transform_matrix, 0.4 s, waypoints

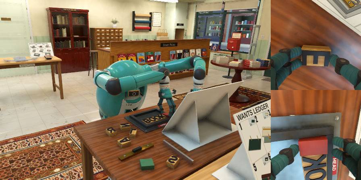R 514 -15 44, 22 -1 -98, 98 2 22, 56, tips 0 -38 146, 12 36 147, -12 36 147. L 555 193 29, 1 -1 -100, 47 -88 1, 45, tips 0 31 145, 12 -31 146, -12 -31 146. Base. Camera 1309 -785 529, -79 54 -30, 56 83 2
right matrix: -0.014 0.975 0.220 0.514 1.000 0.016 -0.006 -0.015 -0.009 0.220 -0.976 0.044; gripper: 0.056; thumb: 0.000 -0.038 0.146; index: 0.012 0.036 0.147; middle: -0.012 0.036 0.147
left matrix: 0.882 0.472 0.007 0.555 0.472 -0.882 -0.008 0.193 0.003 0.010 -1.000 0.029; gripper: 0.045; thumb: 0.000 0.031 0.145; index: 0.012 -0.031 0.146; middle: -0.012 -0.031 0.146
base: 0.000 0.000 0.000

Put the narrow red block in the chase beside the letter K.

right matrix: -0.014 0.978 0.210 0.514 1.000 0.016 -0.008 -0.028 -0.011 0.209 -0.978 0.077; gripper: 0.071; thumb: 0.000 -0.045 0.146; index: 0.012 0.043 0.147; middle: -0.012 0.043 0.147
left matrix: 0.882 0.472 0.008 0.541 0.472 -0.882 -0.008 0.172 0.003 0.011 -1.000 0.083; gripper: 0.030; thumb: 0.000 0.016 0.140; index: 0.012 -0.018 0.144; middle: -0.012 -0.018 0.144
